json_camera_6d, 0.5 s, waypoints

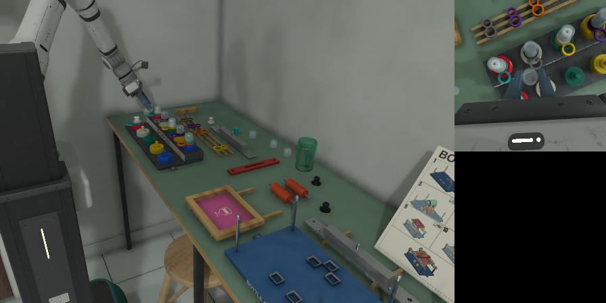R -323 -190 1469, 49 73 48, 19 45 -87, 26. Base. Camera 631, 3 -89 -45
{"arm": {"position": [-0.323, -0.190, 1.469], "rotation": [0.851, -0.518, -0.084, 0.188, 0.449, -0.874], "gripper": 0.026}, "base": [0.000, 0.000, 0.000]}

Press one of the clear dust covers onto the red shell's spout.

{"arm": {"position": [-0.383, -0.180, 1.507], "rotation": [0.855, -0.511, -0.085, 0.179, 0.446, -0.877], "gripper": 0.020}, "base": [0.000, 0.000, 0.000]}
